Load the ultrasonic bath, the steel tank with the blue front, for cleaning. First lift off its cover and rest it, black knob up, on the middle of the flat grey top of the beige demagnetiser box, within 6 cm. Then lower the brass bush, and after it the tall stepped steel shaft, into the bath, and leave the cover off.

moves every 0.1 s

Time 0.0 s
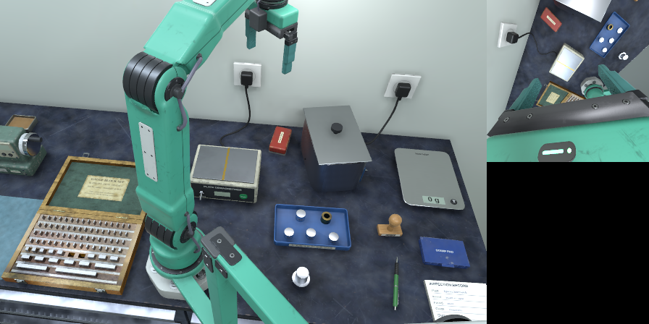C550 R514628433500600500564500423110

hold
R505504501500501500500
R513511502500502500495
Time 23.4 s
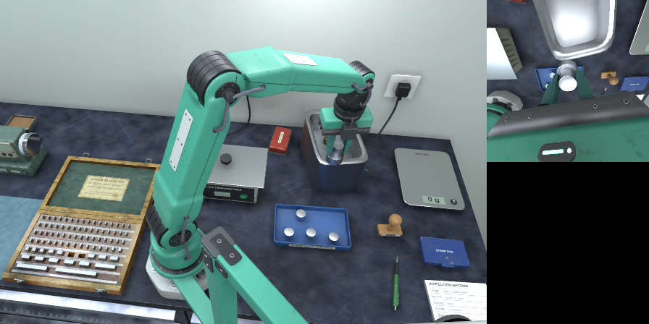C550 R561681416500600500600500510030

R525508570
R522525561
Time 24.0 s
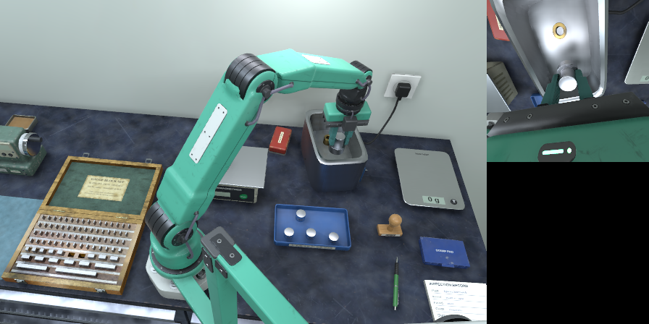C550 R567699435500600500600500510030

R501542501
R500530500
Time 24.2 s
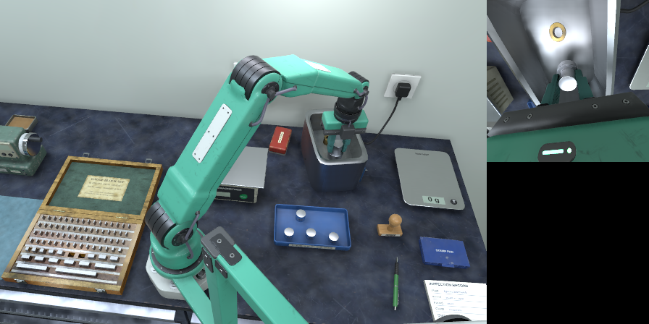C550 R567706435500600500600500510030

R500518499
hold
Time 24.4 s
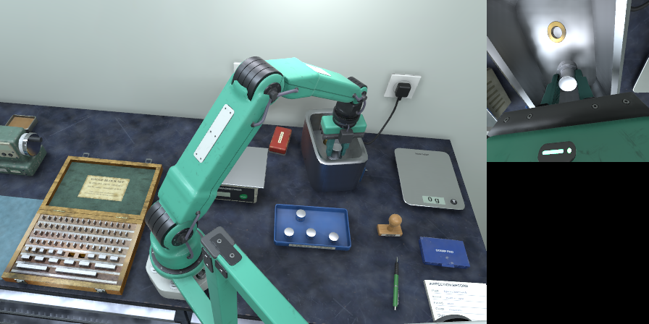C550 R567709435500600500600500510030

hold
R500500500
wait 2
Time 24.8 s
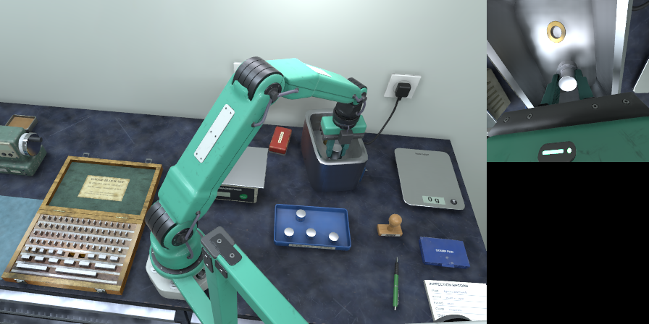C550 R567709435500600500600500510030

R500501500500500500517
hold
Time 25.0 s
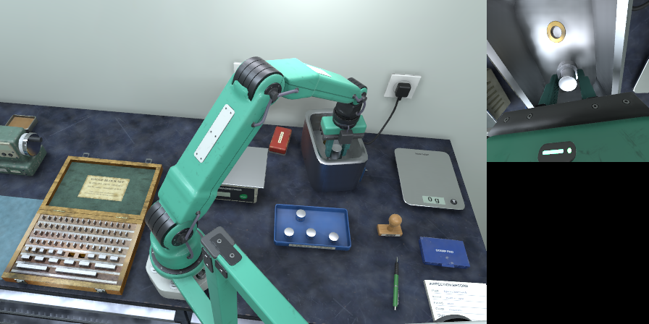C550 R567709435500600500600500510045

hold
hold
hold
